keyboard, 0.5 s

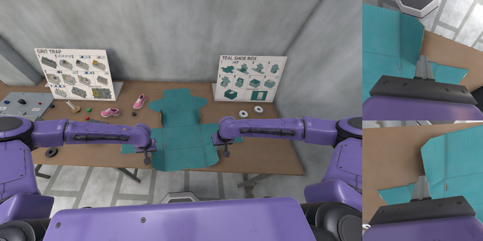R 201 684 286, 0 100 1, -99 0 -10, 0. L -164 683 250, 0 100 1, -99 0 -10, 0. Base. Head -3 56. Camera 1537, 0 83 56, 100 0 0

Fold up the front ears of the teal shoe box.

R> d31 f30 w4 k1 j13 L> a32 f31 s3 i1 l13
